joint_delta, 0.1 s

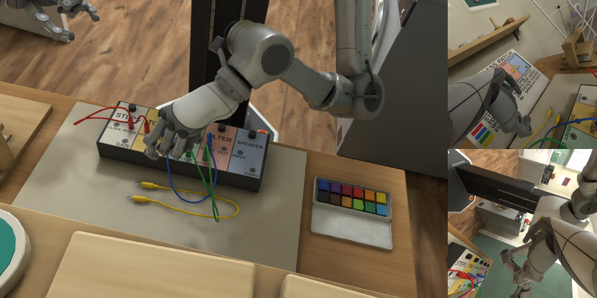R joints 7 65 1 125 145 -86 -145, 382 -231 972, 24 90 -35, -97 26 1, 39, tips 13 13 128, 16 89 130, 6 47 80, -11 44 72. L joints 31 23 -36 125 25 -75 29, 593 11 913, 20 -25 -95, -77 56 -31, 35, tips 14 -15 126, 16 -86 127, 6 -47 80, -11 -44 71. Torso joints 678. Base. Camera 1006 137 1466, -62 -5 -78, -20 98 10

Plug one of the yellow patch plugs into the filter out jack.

L493467515468485487553488t502490496i501509496m500500500r500500500
